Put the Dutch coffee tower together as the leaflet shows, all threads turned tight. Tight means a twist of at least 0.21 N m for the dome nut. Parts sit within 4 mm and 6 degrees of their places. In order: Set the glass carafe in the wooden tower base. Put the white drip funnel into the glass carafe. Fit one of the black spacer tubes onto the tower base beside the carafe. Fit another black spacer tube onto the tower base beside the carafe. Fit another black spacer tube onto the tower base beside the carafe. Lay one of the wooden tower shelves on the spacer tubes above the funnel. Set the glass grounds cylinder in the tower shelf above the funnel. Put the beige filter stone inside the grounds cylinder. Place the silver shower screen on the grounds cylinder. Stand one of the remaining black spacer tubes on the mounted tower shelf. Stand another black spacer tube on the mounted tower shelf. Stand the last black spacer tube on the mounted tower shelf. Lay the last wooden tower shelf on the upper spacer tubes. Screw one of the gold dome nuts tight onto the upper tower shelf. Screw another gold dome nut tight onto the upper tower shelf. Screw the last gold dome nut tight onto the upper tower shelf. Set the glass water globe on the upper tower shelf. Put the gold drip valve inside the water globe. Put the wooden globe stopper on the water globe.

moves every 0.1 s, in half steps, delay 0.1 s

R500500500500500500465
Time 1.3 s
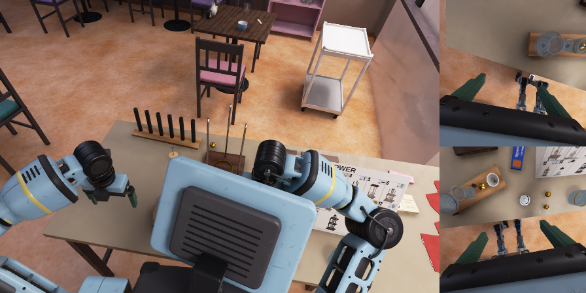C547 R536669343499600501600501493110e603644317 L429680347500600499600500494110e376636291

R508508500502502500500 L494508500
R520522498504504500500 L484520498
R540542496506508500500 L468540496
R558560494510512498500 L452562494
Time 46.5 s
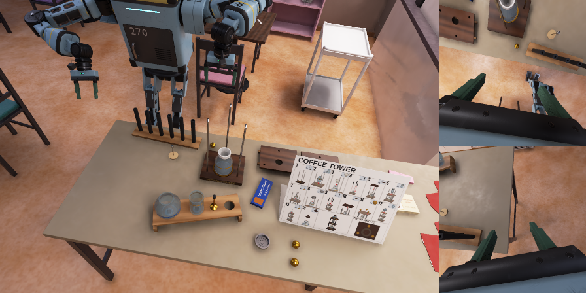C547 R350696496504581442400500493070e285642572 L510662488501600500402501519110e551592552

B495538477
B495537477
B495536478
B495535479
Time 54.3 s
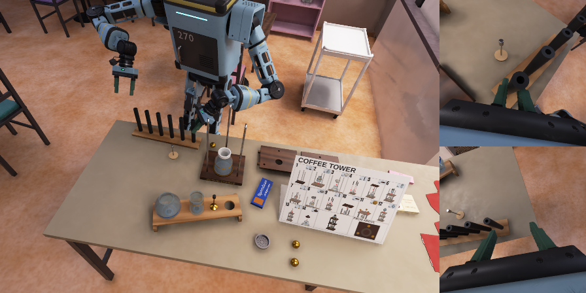C547 R389696508488582443402500520070e347642599 L477725477440577477464500593020e578691522

L500464500
L500460500
L500462500500502500500
L500472500
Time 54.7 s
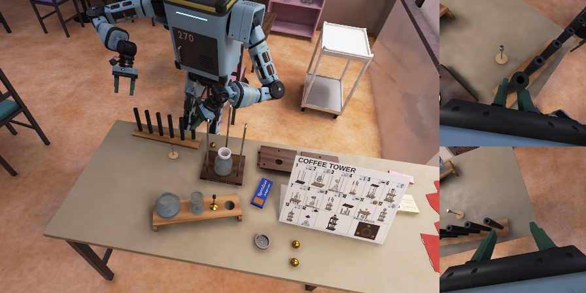C547 R389696508488582443402500520070e347642599 L477718476440577476463500593020e578690520

L502482500
hold
hold
hold
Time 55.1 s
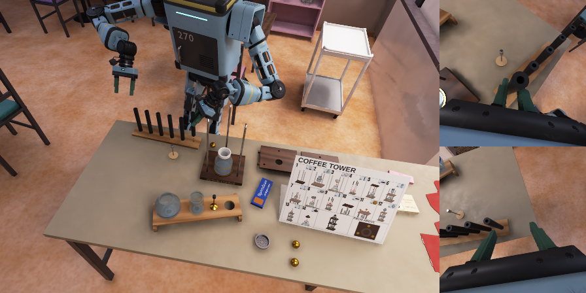C547 R389696508488582443402500520070e347642599 L477714476440577477464500593020e579689518

L504486496500496500500
L510468494500492500500
L518442488500488500500
L526420482500482500500e500486482
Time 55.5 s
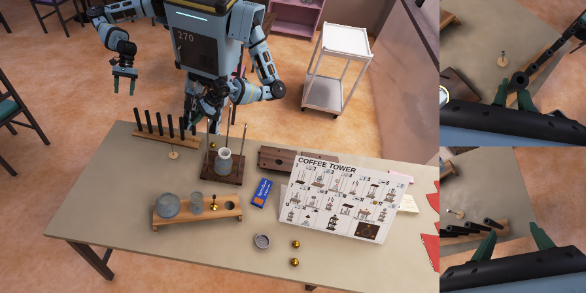C547 R389696508488582443402500520070e347642599 L478710476441577475461500592020e579688517

L532408478500480500500
L532402478500478500500
L532402478500478500500
L532402478500478500500
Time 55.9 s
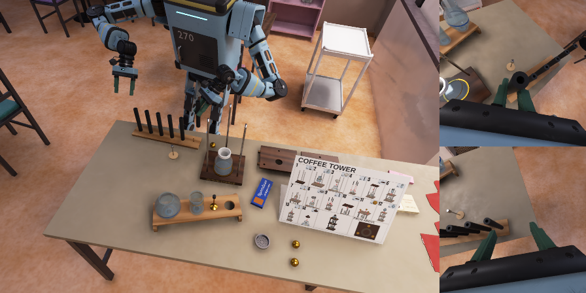C547 R389696508488582443402500520070e347641599 L484691471445577466448500585020e579684511

L534402478500478500500
L534402478500478500500
L532402480500478500500e488444444
L530400480500478500500e506416440
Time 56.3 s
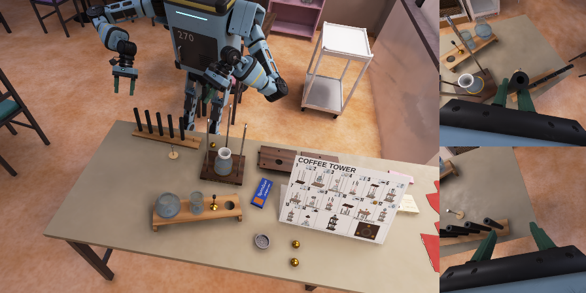C547 R389696508488582443402500520070e347641599 L492669466452576457434500575020e576676501

L528400478500480500500e518394444
L526398480500480500500e516388454
L522398482500478500500e508392462
L520398482500478500500e502392470
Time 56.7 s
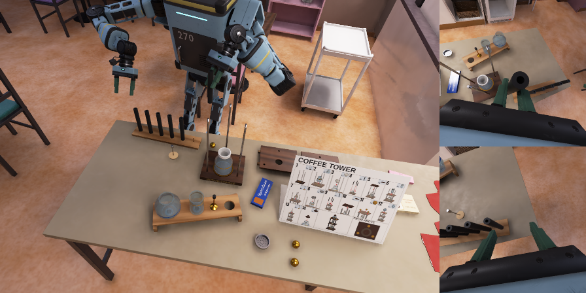C547 R389696508488582443402500520070e347642599 L498646461460577450422500563020e578654489

L518402482500480500500e498400476
L518406482500480502500e498408486
L524428480500482502500e506430498
L530456480498486500500e520452510
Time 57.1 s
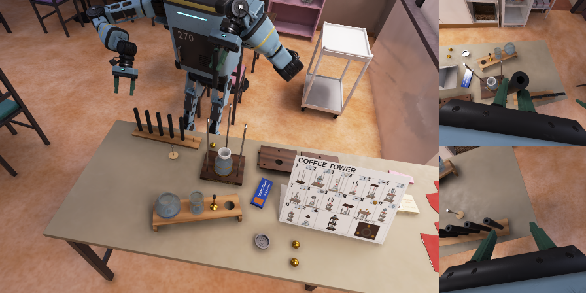C547 R389697508488582443402500520070e347642599 L502625457469577444413500549020e578632484

L538498478500490500500e544474524
L544528476500494500500e566488540
L548554474e572506550
L548564478498498500500e572514556
